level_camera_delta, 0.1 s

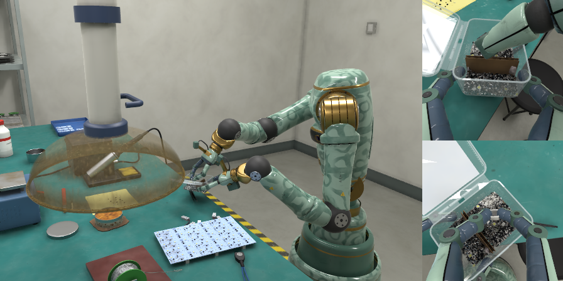R -43 419 964, -58 76 -28, -43 0 90, 4, tips 0 -6 96, 0 9 96. L -10 431 949, -80 45 40, 45 0 89, 48, tips 0 29 96, 0 -30 97. Camera 481, 0 30 95, 100 -1 0

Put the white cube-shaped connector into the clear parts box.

R497505499500500500496t500511495i500484492 L500500500500500500485t500468489i500547473
